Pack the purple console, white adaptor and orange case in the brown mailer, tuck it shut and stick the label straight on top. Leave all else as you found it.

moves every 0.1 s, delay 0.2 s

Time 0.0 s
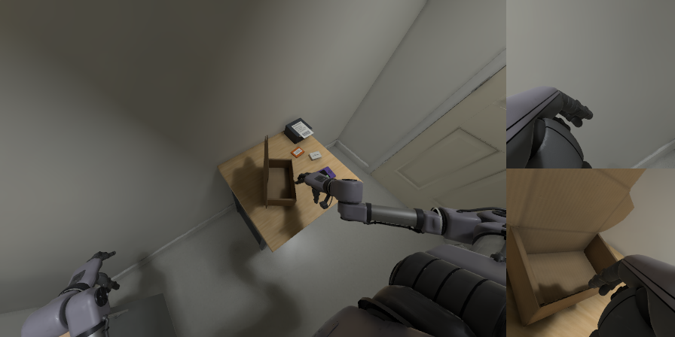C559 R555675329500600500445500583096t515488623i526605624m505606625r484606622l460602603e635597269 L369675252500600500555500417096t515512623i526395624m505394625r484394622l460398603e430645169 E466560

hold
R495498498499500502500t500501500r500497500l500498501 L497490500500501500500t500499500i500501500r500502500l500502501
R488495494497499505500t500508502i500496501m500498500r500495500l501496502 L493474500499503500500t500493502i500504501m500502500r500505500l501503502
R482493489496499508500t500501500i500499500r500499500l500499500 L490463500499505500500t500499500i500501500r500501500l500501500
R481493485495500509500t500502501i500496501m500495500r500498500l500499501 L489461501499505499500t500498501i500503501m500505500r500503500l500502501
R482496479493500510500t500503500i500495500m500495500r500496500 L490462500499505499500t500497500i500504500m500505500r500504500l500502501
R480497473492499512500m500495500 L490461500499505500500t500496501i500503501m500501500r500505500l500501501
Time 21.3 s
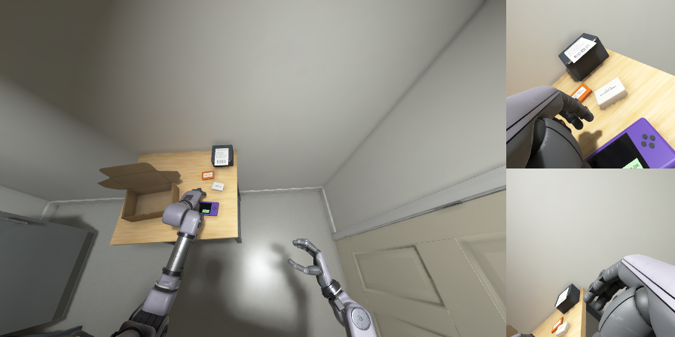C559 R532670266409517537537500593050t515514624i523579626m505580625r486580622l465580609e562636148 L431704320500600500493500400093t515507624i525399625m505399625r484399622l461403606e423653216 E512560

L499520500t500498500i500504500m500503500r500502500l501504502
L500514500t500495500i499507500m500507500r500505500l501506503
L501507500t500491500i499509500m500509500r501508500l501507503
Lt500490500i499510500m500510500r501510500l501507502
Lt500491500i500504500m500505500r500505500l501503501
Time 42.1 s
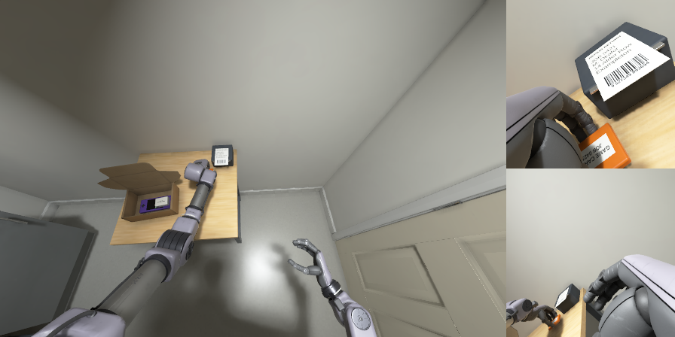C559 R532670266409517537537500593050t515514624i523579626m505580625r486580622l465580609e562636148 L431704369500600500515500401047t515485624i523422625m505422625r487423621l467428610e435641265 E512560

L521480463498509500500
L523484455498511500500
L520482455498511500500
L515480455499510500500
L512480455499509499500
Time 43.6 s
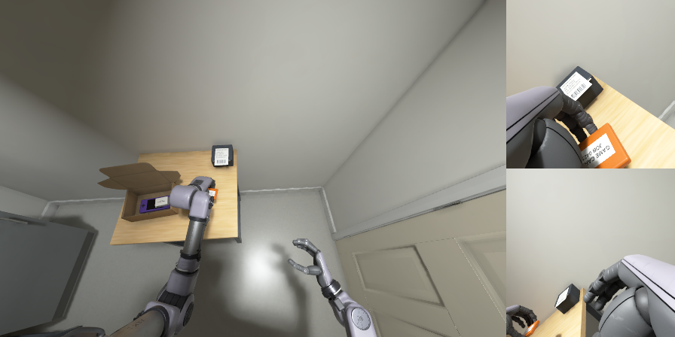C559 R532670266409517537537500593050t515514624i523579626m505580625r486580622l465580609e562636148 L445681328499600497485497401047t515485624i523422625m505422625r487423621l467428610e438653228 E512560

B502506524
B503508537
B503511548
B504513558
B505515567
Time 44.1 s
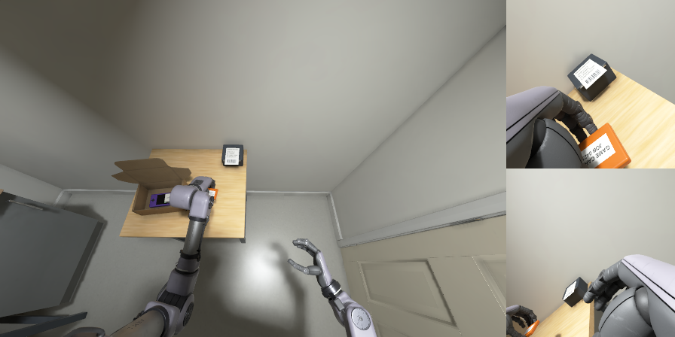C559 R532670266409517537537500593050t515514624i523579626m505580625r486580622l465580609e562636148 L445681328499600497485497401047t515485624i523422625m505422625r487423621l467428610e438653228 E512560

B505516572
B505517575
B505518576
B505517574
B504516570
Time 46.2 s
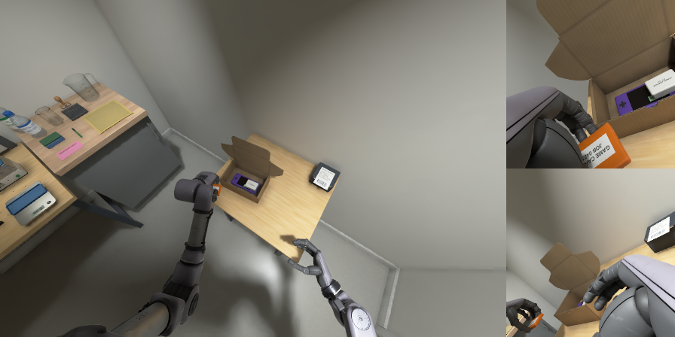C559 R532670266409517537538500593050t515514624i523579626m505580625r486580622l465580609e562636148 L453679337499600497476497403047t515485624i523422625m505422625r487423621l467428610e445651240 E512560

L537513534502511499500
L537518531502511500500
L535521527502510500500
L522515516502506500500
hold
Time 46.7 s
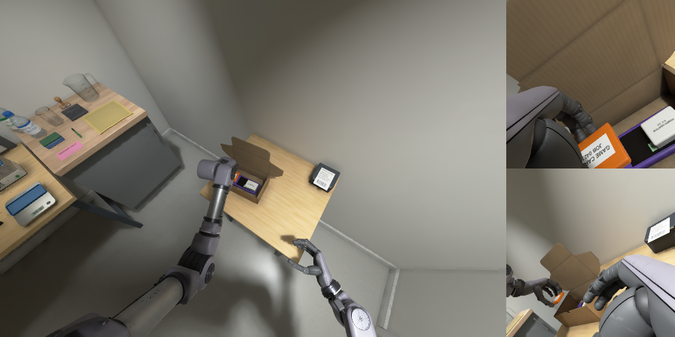C559 R532670266409517537538500593050t515514624i523579626m505580625r486580622l465580609e562636148 L474686358499600499455499411047t515485624i523422625m505422625r487423621l467428610e455643258 E512560

L499502499
L500501500500500499500
hold
hold
L499519500
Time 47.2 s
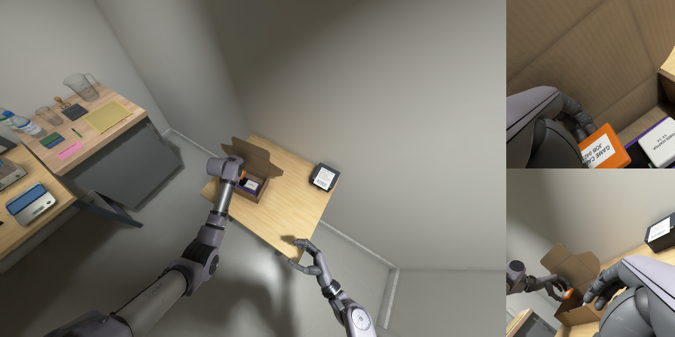C559 R532670266409517537537500593050t515514624i523579626m505580625r486580622l465580609e562636148 L476688359500600500453500412047t515485624i523422625m505422625r487423621l467428610e455642259 E512560

L499537501
L499541500
L499536500
L500526500
L500516500
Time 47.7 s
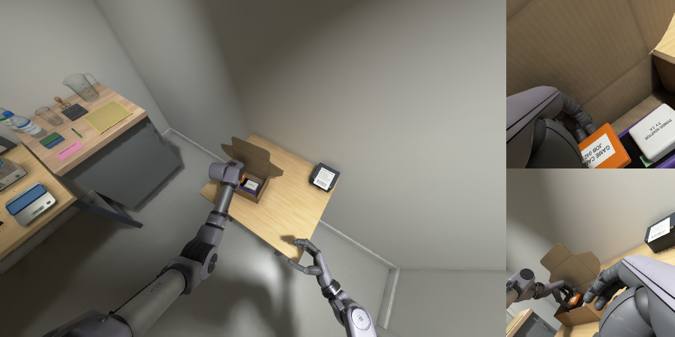C559 R532670266409517537537500593050t515514624i523579626m505580625r486580622l465580609e562636148 L476702359500600499453500412047t515485624i523422625m505422625r487423621l467428610e454641260 E512560

L500507500
L500502500
hold
hold
hold
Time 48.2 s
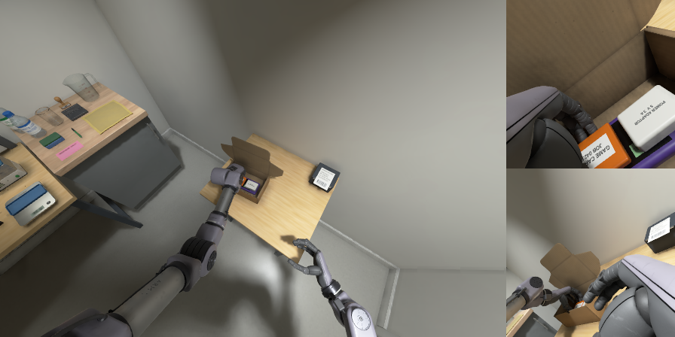C559 R532670266409517537537500593050t515514624i523579626m505580625r486580622l465580609e562636148 L476708359500600500453500412047t515485624i523422625m505422625r487423621l467428610e454641261 E512560

hold
hold
L501501499
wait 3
R495502511506498495500 Lt501492499i500503500m500503500r500501500
R490504523512495490500t500502500i500498500m500499500r500498500l500498500 L500500500t500501500i500501500m500501500r500501500
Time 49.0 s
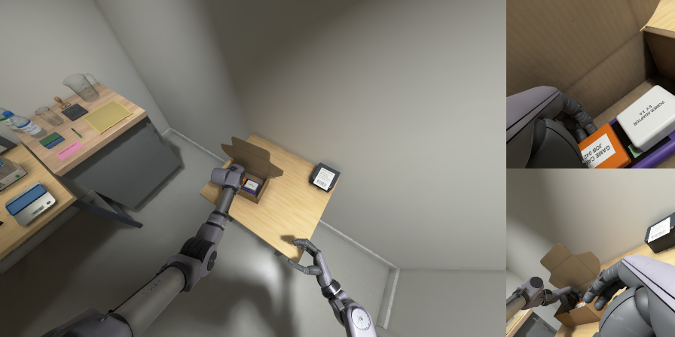C559 R532670266409517537537500593050t515514624i523579626m505580625r486580622l465580609e562636148 L476708359500600500453500412047t515485624i523422625m505422625r487423621l467428610e454641261 E512560

R487504529514494489500t500503500 L499497501i500499500m500499500r500499500l500499500
R488504529514494489500t501510499i500495499m500498500r500498500 L500494500
R489504527513494489500t500501500i500499500m500500501l500499500 L500487500t500499500
R489504527513494488500t500506500i500496500m500498500r500497500l501497500 L500478500i500499500m500499500r500499500l500499500
R488504528514494488500t500499500i500499500r500499500l500498500 L500465501t500504500i500496500m500496500r500496500l499495500
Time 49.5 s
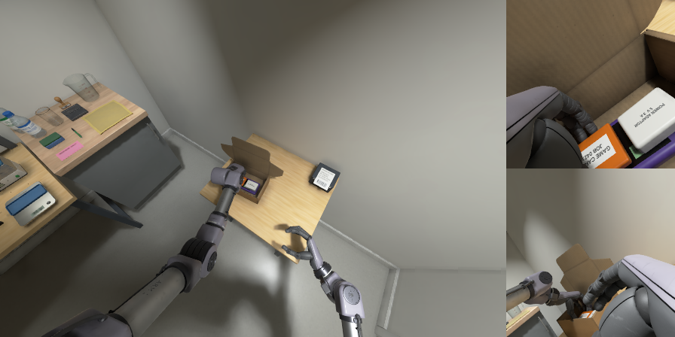C559 R526672279409526533525471592041t515520624i523575625m505578625r486578622l465578609e553647164 L476706359500600500453500412051t515487624i523421625m505421625r486422621l467427610e454641260 E512560

R488504527514494489500t500501500r500498500l500498500 L498455501501501499500t500502500i500498500m500498500r500498500l499496500
R488504527513494489500t500498500m500498500 L493450499505502495500t500504500i500496500m500496500r500495500l499493500
R487505527513495488500t500501500i500498500r500498500l500498500 L487449497509503490500t500501500i500499500m500499500r500498500l499494500
R487505526513495489500t500499500i500500501m500499500r500497500l501497500 L486451495510504489500t500499500
R488505526514494489500t500506500i500497500m500499500 L488450494510505489500t500497500i500502500m500502500r500502500l500500499
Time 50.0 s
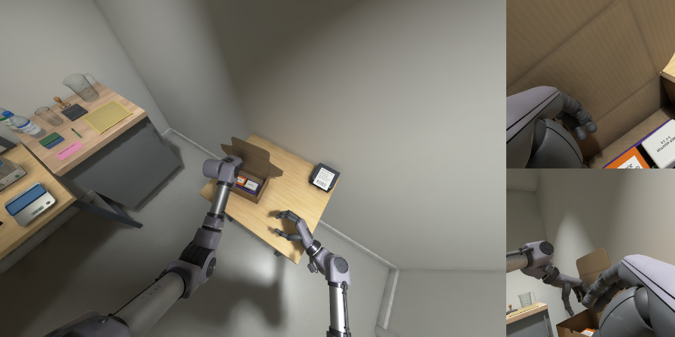C559 R519675294413538531506444583039t515520624i523574625m505575625r487575622l466575609e547653183 L474682359507599508452510413058t515490624i524417625m505417625r486417621l465419610e451645255 E512560

R489504527514494488500t500501500i500499500m500499500l500499500 L492450496508506489500t500496500m500501500l500501500
R488504527514494488500t500502500i500497499m500495500r500498500l500498500 L494449498507507489500t500492500i500504500m500502500r500505500l501503500
R487504527513494489500t500502500i500498500m500499500r500498500 L495450503504506490500t500498500m500503500r500502500
R488504526513495489500t501510498i500494499m500498499r500498500 L496452508501505491500t500499500i500501500m500501500r500504500l501504500
R489504527514495488500t500501500i500499500m500498500l500499500 L497456516499503491500t500495499i500504500m500502500r500504500l501503500
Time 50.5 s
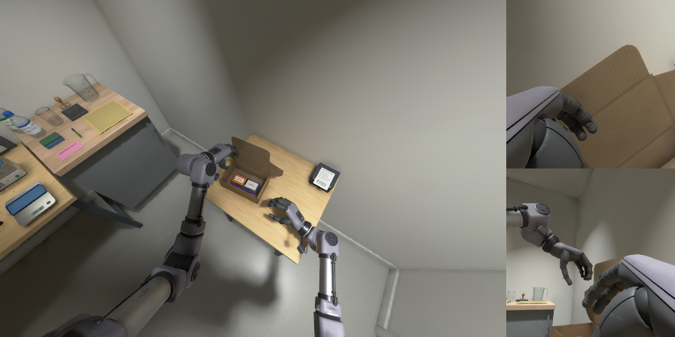C559 R513678309418547533483426565033t515523624i523571625m505572625r487571622l467572609e544654203 L470654358527594520447532422049t515484624i523421625m505420625r486421621l465421609e438646255 E512560

R488504527514494488500t500504500i500498500r500497500l501497500 L497462522497500491500t500498500i500503500m500503500r500502500
R488504527513494489500t499497501i500500501m500500501r500499500l500499500 L500471525497498492500t500496500i500505500m500505500r500504500l501504500
R488505527513494489500t500500501i500498500m500497500r500497500l501497500 L504477525498497493500t500497500i500505500m500505500r500505500l501504500
R488505526514494488500t499500500i500499500m500499500 L510486522500496495500t500496500i500505500m500505500l501504500
R489504524513495489500t500508498i500496499m500497499 L515494519503496496500t500497500i500505500m500505500r500505500l501504500
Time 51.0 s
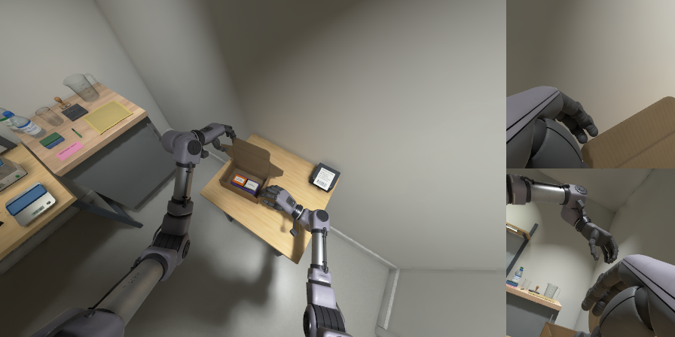C559 R506681325426555538459417538026t515527625i522567625m505569625r487568622l467569609e542650223 L471634370542589517453537420038t515479624i523427625m505426625r487427621l466427609e433638270 E512560

R493503515508497493500t500501500i500499500m500497500 L521501514506497498500t500497500i500505500m500505500r500504500l501504500
Rt501503500i500498500m500499500 L521504509507497499500t500497500m500505500
Rt500496501i500501500m500499500 L514504503505498500500t500499500i500501500m500501500
Ri500501500 L505502501502499500500t500494499i500503499m500501499
Rm500499500 L500500501t500498500i500501500m500501500
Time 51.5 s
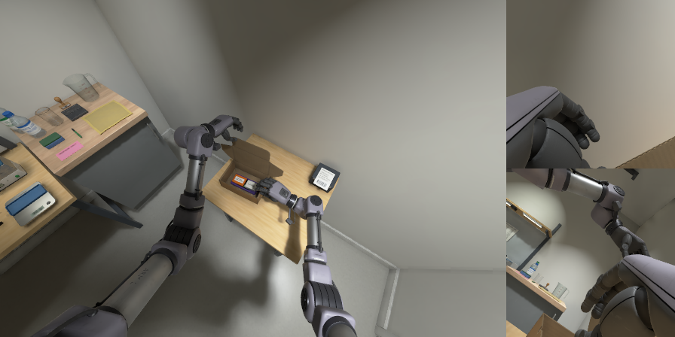C559 R503682331429557541450418528022t515529624i522565625m505567625r487567622l468568609e542646233 L480635376543586527458545421028t515476624i522432625m505432625r487432621l467431610e443637271 E512560

Lt500498500i500501500
Lt500494499i500503500m500503500
Lt500501500i500499500m500500501
L500500500m500499500
R501500501 Lm500499500
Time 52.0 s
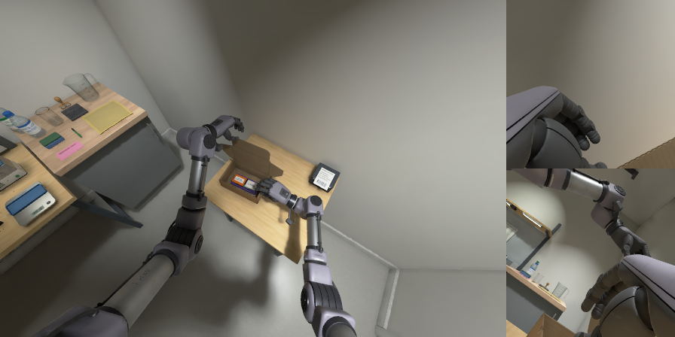C559 R503682331429557541450418529024t515528624i522566625m505566625r487567622l468568609e542646232 L480635376543586527458545421022t515471624i522434625m505433626r487432621l467431610e443637271 E512560

hold
hold
hold
R494511502 L500513500
R490521504 L500526501t500499500i500501500m500502500r500501500l500502500
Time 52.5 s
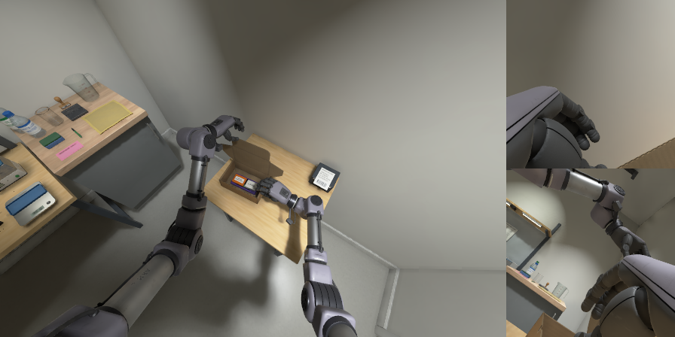C559 R504682331429557541450418529024t515528624i522566625m505566625r487567622l468568609e542646233 L480635376543586527458545421026t515474624i522433625m505433625r487432621l467431610e443637271 E512560

R492521503 L499528500t500498500m500501500r500502500
R497515501 L499523501t500491498i500504499m500502499r501506500l501505500
R501508500 L500519501t500499500i500502500m500503500r500502500l501503500
L501518500t500498501i500503501m500504501r500504500l501505500
R500502499t499496501 L500511500i500502501m500504501r500504500l501506500
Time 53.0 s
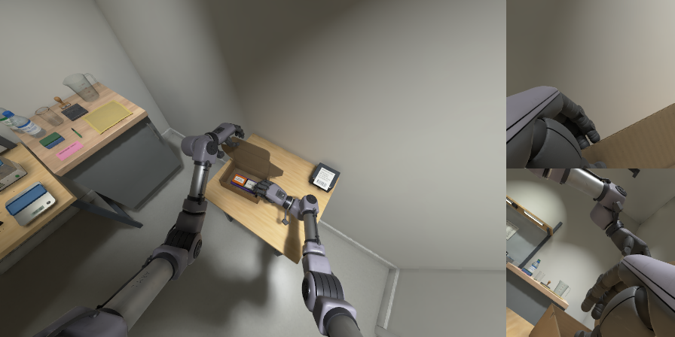C559 R501691332429557541451418528020t516531624i522566625m505566625r487567622l468568609e543643239 L479648376543586527458545421019t515469623i522435625m505436625r488436621l468436610e442639268 E512560

Rt499494501 Lt500497501i500504500m500505500l501506500
Lt500495500i499506500m500506500r500505500l501506500
Rt498493501 Lt500495500m500506500r500505500l501506500
Rt498492501 Lt500494500i499506500m500506500r500505500l501506500
Rt498491501 Lt500495500i499506500m500506500r500505500
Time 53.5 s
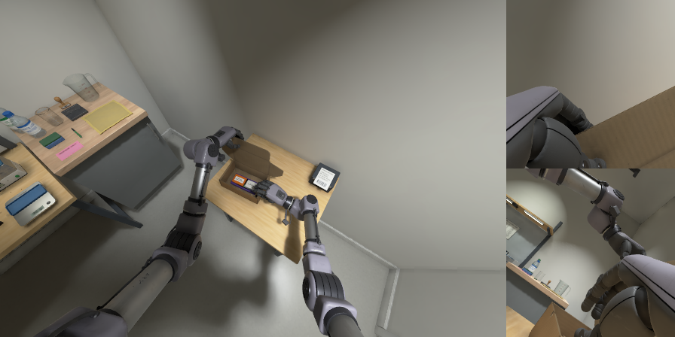C559 R501690332429557541451418529020t516531624i522566625m505566625r487567622l468568609e543643239 L479650376543586527458545421008t515465625i521441626m505443626r488443622l470444610e442640267 E512560

Lt500494500i499506500r500505500
Rt498490502 Lt500492497i500504498m500502498r501506500l500502499
Lt502482493i499508496m500503497l500502499
Rt497489502 Lt503473487i499511494m500505496r500504498l500502499
Lm500506497r500505498
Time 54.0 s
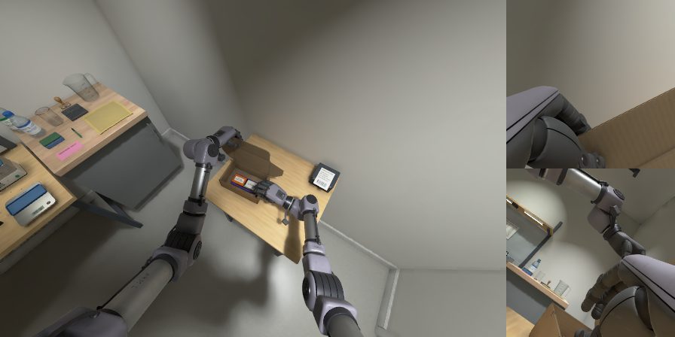C559 R501690332429557541451418529021t516530624i522566625m505566625r487567622l468568609e543643239 L479650376543586526458545421000t515462625i521447625m505448625r489449622l471448609e442640267 E512560

Rt497488501 L500500498503500498500t503475489i499512495m500507497
L498500495510500495500r500505498
R500503499t497487502 L496501492515499492500r500506497
L496502491515499491500
Rt497486502 L496503492516500491500
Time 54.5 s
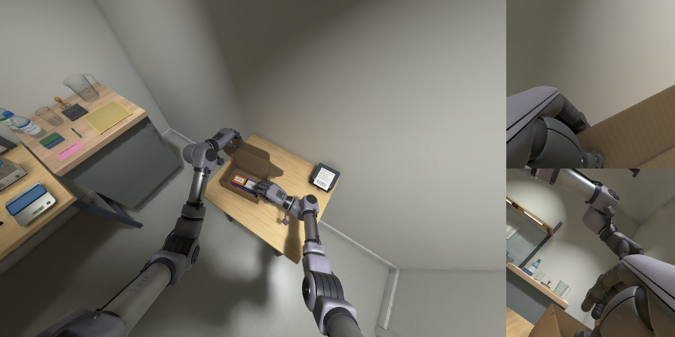C559 R501690332429557541451418529021t515530624i522566625m505566625r487567622l468568609e543643239 L479651374549578539462560429000t515461624i521447625m505449625r489450622l471448609e439643262 E512560

L496503493516500491500
L497503494514500492500
Rt497485501 L498503496512500493500
L499502497510499494500
Rt497484501 L499502497509499495500
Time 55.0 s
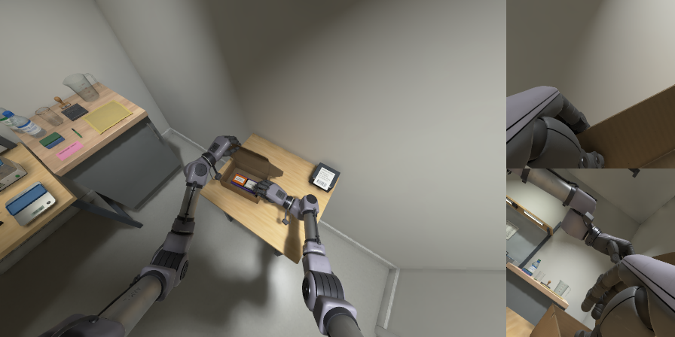C559 R501690332429557541451418529022t515529624i522566625m505566625r487567622l468568609e543643239 L477652372559559556471580447000t515461624i521447625m505449625r489450622l471448609e430647253 E512560

Rt497484502 L499503497508500495500
L498504498507500496500
L498505497506500496500
Rt497484502 L498506497505500496500
L498510496505500497500
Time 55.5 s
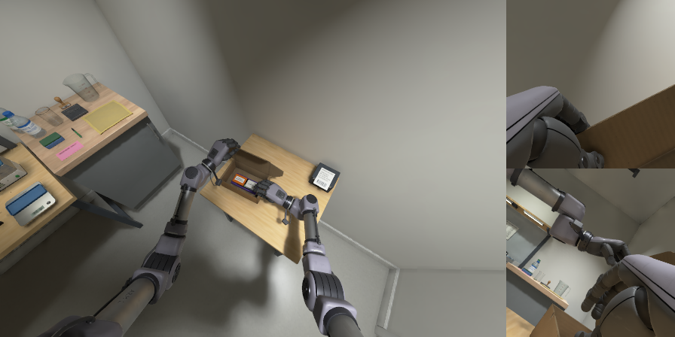C559 R501690332429557541451418528022t515529624i522566625m505566625r487567622l468568609e543643239 L476653370562547562477587457000t515461624i521447625m505449625r489449622l471448609e424647252 E512560

Rt497483501 L497516495504500498500
Rt497483501 L497522495503500498500
L498526496502500498500
L499523498501499498500t501487495i499506497m500505498r500505498l500501500
L499515498t501498499i500499500m500501500r500501500l500499500
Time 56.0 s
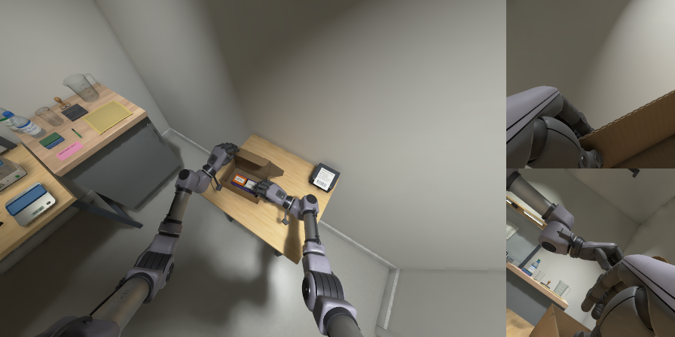C559 R500690333429557541451418528023t515528624i522566625m505566625r487567622l468568609e543643239 L476659369564540566480591464000t515460624i521448625m505447625r489447623l471449609e421646253 E512560

Rt496482501 L498511498t501499500i500498501m500501500r500501500l500498500
L498510498i500498501m500500499r500501499l500498500
L499508498t501499499i500499500m500501499r500502499l500498500
L499508498t500499499i500499500m500501499r500502499l500498500
Rt496482501 L499508498t500503499i500496499m500499499r500499499l499495500
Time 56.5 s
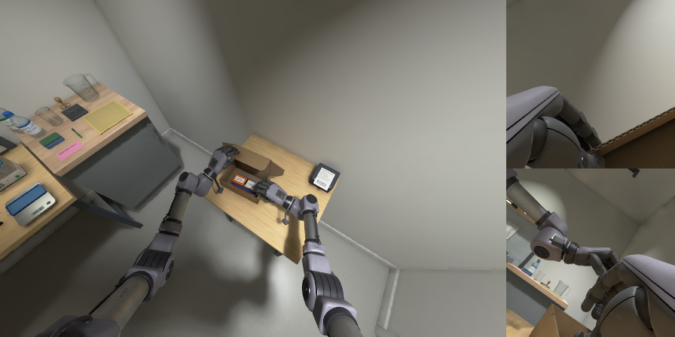C559 R500690333429557541451418529023t515528624i522566625m505566625r487567622l468568609e543643239 L475662369564538567482592465004t515462625i521444626m505443626r488443624l471447609e421646253 E512560

Lt500507499i501493499m500494498r500495499l499494500
Lt500508500i501492499r500497497l499493500
Rt496481501 Lt500504500i500496500m500496498r500496497l499494500
Lt500501501i500500501m500499499
Lt500499501m500501500
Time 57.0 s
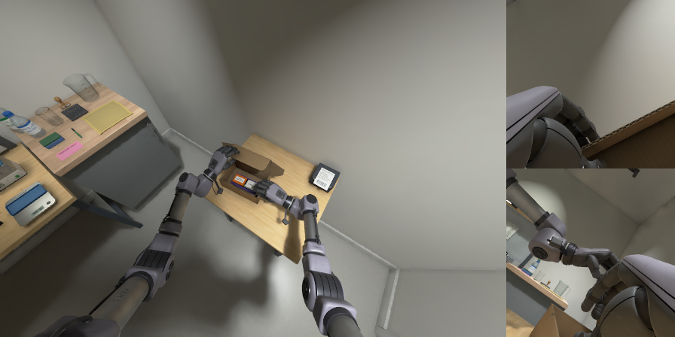C559 R500690332429557541451418529023t515528624i522566625m505566625r487567622l468568609e543643239 L475663368564539567481592465019t515470624i522436625m505435625r488435622l469439609e420646253 E512560

Li500502500m500502500r500502499
L500504499t500502500i500500499m500501500r500500499l499497500
L499507497499501501500
L499509495498501501500i500499500m500499500r500499500
L498510495498501501500t500503500i500498500m500498500r500498501l499497500
